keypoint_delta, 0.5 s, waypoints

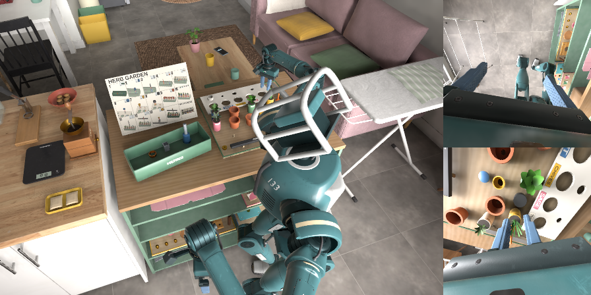R 217 1005 1329, -1 100 -1, -81 0 59, 26. L -61 879 325, 0 100 0, -7 0 100, 110. Base. Camera 1174, -1 75 67, 100 2 0

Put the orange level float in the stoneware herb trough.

R586532552494501492508501507 L500500500 B500500500
